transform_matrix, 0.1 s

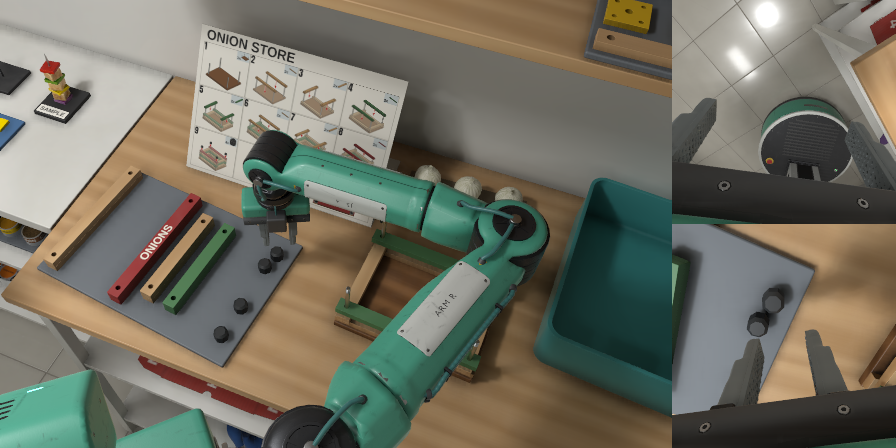R 516 -371 102, -1 0 -100, -33 -94 1, 36. L 646 251 211, 0 0 -100, 0 -100 0, 110. Base. Camera -114 -180 1060, 52 -25 -81, -40 -91 2
right matrix: 0.945 -0.327 -0.008 0.516 -0.327 -0.945 -0.004 -0.371 -0.006 0.007 -1.000 0.102; gripper: 0.036
left matrix: 1.000 0.000 -0.002 0.646 0.000 -1.000 0.002 0.251 -0.002 -0.002 -1.000 0.211; gripper: 0.110
base: 0.000 0.000 0.000

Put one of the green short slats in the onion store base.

right matrix: 0.833 -0.553 -0.010 0.548 -0.553 -0.833 -0.002 -0.324 -0.007 0.007 -1.000 0.093
left matrix: 1.000 0.000 -0.001 0.646 0.000 -1.000 0.000 0.251 -0.001 0.000 -1.000 0.211
